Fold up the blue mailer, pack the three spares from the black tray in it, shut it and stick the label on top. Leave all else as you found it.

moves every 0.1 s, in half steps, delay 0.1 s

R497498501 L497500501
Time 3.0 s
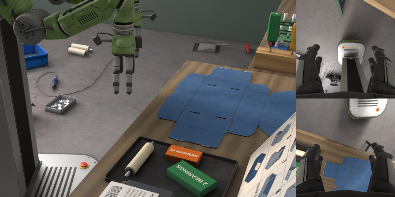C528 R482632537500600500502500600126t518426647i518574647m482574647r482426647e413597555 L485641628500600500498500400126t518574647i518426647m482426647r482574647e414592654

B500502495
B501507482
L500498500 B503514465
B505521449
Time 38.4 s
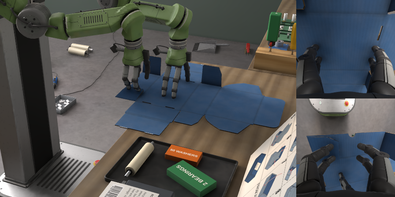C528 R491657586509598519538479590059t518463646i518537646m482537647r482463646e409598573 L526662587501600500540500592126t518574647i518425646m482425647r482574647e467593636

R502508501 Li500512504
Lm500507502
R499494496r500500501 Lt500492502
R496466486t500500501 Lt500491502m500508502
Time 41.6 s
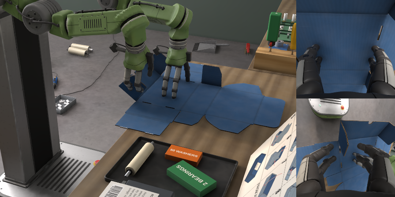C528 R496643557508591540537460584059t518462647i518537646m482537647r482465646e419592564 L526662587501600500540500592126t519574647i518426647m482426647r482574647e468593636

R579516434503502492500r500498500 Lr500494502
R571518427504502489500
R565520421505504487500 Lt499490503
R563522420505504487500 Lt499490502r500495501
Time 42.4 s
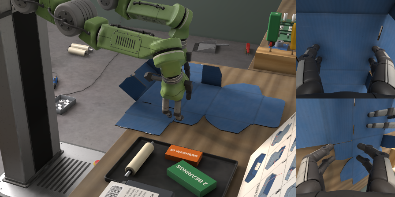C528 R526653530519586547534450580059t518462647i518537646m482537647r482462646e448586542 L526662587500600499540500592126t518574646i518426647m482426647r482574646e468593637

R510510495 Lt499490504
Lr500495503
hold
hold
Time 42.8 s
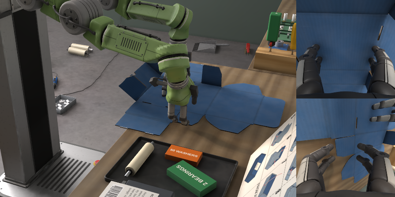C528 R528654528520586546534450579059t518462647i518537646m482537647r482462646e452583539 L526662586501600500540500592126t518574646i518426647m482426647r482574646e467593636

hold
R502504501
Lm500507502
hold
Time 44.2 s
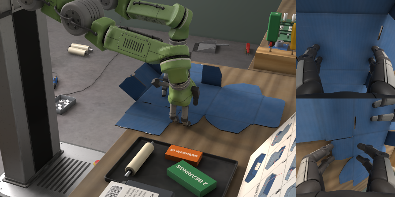C528 R530657532520587545534451580060t518462647i518537646m482537647r482460646e453585541 L526661586501600500540500592126t518574647i518426646m482426647r482574647e468593636

R502490507r500503501 Lm500506502
R504480508
R506472508t500501500r500505500
R507468511r500507500 Lt500491503r500496502
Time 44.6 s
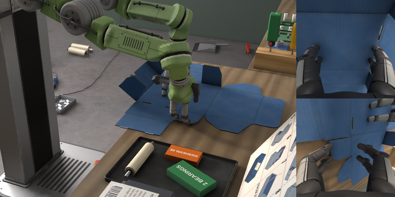C528 R530654533520587546534450580061t518461647i518537646m482537647r482457647e452585541 L526661586501600500540500592126t519574647i518426647m482426647r482573646e467593636

R507466515r500508499
R508466520r500510499 Lm500505502r500497502
R509472518r500511499
R499494496r500512499
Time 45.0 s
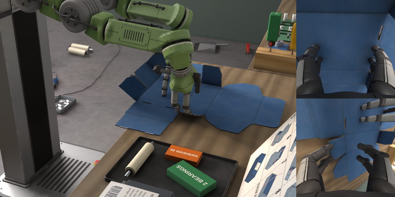C528 R531647535520587545534451580060t518462647i518537646m482537647r482457647e452583543 L526661586501600500540500592126t519574647i518426647m482427647r482573647e468593636

R488522468r500512499 Lt499491503
R485550463r500507499 Li500514505r500497501
R493560478r500498500 Lr500498501
R501548503r500495501
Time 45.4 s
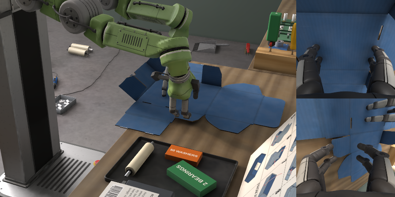C528 R529653530520586546534450579059t518462647i518537646m482537647r482468646e452583540 L526661586501600500540500592126t519574647i518426647m482426647r482573647e468593636

R510524520r500494501 Lt499492503
R515502530
R516492535 Lm500504501r500498501
R516482535497500501500r500504500
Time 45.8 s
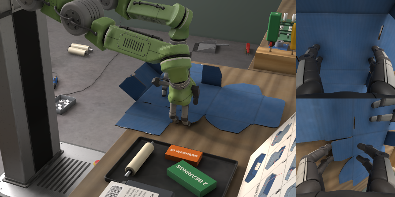C528 R530656533520587545534451580065t518456647i518537646m482537647r482456647e453585541 L526661586500600499540500592126t518574647i518427647m482427647r482574647e468593636

R514472534492500504500t500509500r500508500
R517464544489500507500t500513500r500512500 Lm500502501r500497501
R521460556489500507500t500515499r500514500 L494530506505500498500i500511503m500501501
R527470568489500507500t500517499r500515500
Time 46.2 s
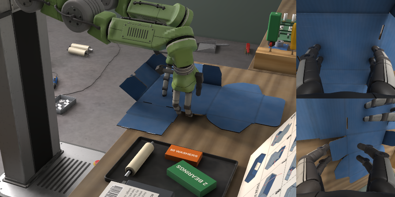C528 R533649538517591538535458584065t518457647i518537646m482537647r482457647e453583546 L526661586500600499539501592126t518574647i518428648m482429647r482575646e468593637

R531476565487500506500t500509499r500504500 Lt500493502i500510503m500500501
R530490567487500506500r500498500 Lm500501500r500497501
R532504568485500507500t501502500 Lm500501500
R531522565485500507500t501500500r500497500 Li500510503m500500499
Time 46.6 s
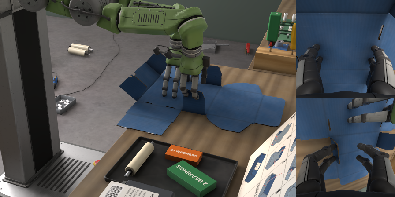C528 R538646552512595529537468587054t518468646i518537646m482537647r482465647e456581554 L526661586501600500540500592126t518573647i518427647m482427647r482574647e467593636

R528538560485500507500t501499500 Lt499495502
R521546545488500504500t500498500
R512546527t500498500 Lm500499500
R504538512t499497500
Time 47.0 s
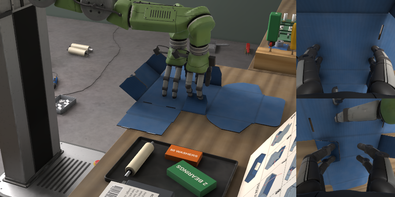C528 R543653563508598519538479590055t519467646i518537646m482537647r482463646e463580562 L526661586501600500540500592126t518573647i518427647m482427646r482574647e468593636

R502526505t499496500
R502512501 Lt500496502i500509504
Lm500499500
hold
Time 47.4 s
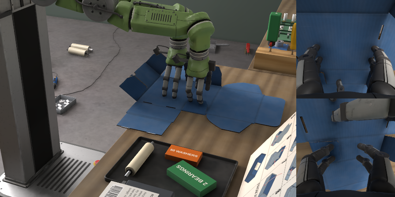C528 R543657564509598519538479590059t518463646i518537646m482537647r482463646e464581563 L526661586501600500540500592126t518573647i518427647m482427647r482574647e468593636

R499504497r500499501 Lt500497501m500498500
R495480490t500499501 Li500508503
R491454478
R484442461503500499500 Li500508502
R476452447504500499500e479502476 Lt499498500r500498500e494508500
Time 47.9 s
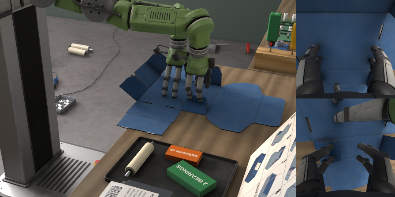C528 R543653562509598519538479590060t518462647i518537646m482537647r482462647e462580562 L526661586500600500540500592126t519573647i518427647m482427647r482574647e468593636

R471468435502500501500e480506472 Lm500498499
R473480432499500502500r500501500
R480492453 Li500507503r500498501
R492498480
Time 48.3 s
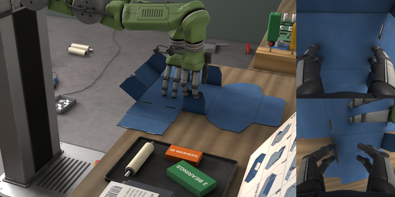C528 R537645550509598520538478590060t518462647i518537646m482537647r482462647e457581557 L526661586501600499540500592126t518574646i518427647m482427647r482574646e468592636

hold
Lt499497502m500497499
hold
hold
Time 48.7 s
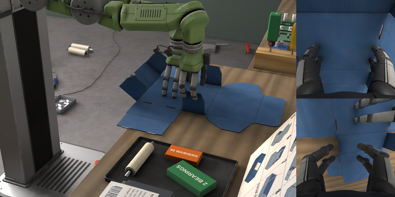C528 R536645547509598520538478590060t518462647i518537646m482537647r482462647e457581556 L526661586501600499540500592126t518574646i518427647m482426647r482574646e468592636

R501500498 Li500506502r500498501
hold
R501500498 Lm500499499
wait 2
R503512492492498512500 L494528506507498498500m500499499r500498502
R505524485483496524500 L494524506510496495500
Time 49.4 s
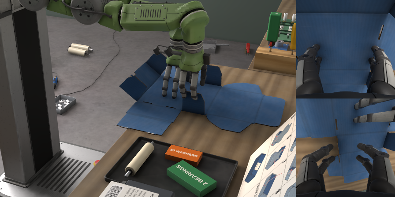C528 R536645547508598519538479590060t518462647i518537646m482537647r482462647e457581556 L526661586500600500539500592126t518574647i518427647m482425646r482574646e468592636

R508530482480496529500 Lt500498500i500505502e494516494
R506528483482496528500 Li500506503r500499500
R502514488488498517500 Lt501500500m500501501
Lr500500499
